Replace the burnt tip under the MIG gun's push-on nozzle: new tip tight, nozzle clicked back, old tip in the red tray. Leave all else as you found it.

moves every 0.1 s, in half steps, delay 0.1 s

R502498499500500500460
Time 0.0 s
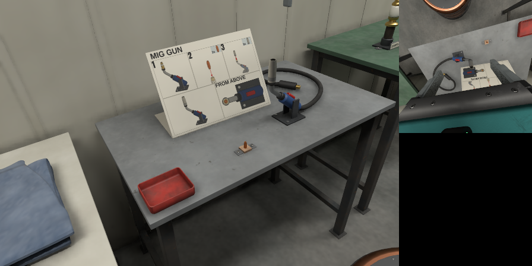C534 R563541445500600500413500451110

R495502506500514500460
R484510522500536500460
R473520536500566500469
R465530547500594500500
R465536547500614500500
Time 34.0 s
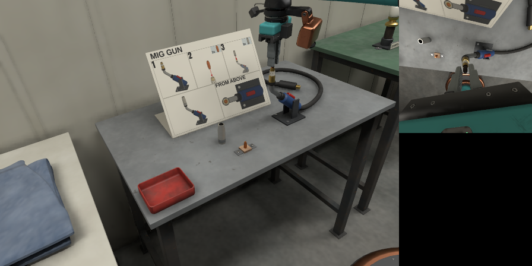C534 R550588464500600500563500578016

hold
hold
R502498499500486500500
R502498499500456500500
R502498499500420500500
R502498499500388500500
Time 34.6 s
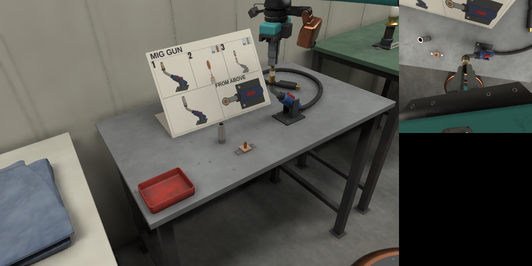C534 R550588464500600500558500582008

R502498499500366500500
R502498499503354500500
R502498499501350502500
R502498499501348502500
R502498499500348500500
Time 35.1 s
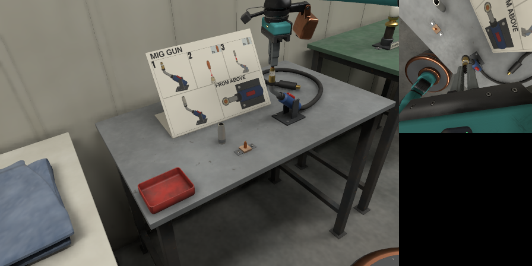C534 R550588464500600500476500597008

R502498499503348500500
R502498499501348502500
R502498499501348502500
R502498499500348500500
R503498498500348500500
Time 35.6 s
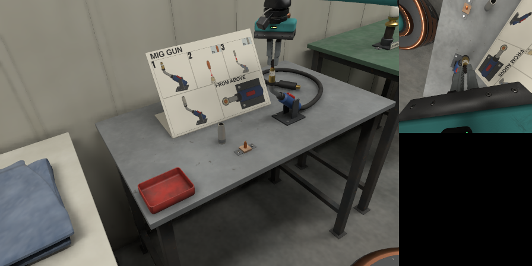C534 R550588464500600500404500530008

R503498498500348500500
R503498498500346500500
R503498498500346500500
R503498498500346500500
R503498498500348500500
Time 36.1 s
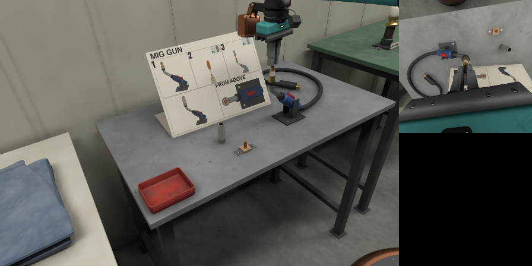C534 R550588464500600500419500441008

R503498498500348500500
R503498498500348500500
R503498498500348500500
R503498498500348500500
R503498498500348500500
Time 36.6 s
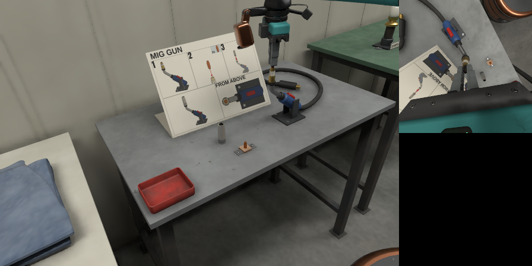C534 R550588464500600501509501400008

R503498498499348498500
R502498499499364498500
R502498499499406498500
hold
R502498499500482500500
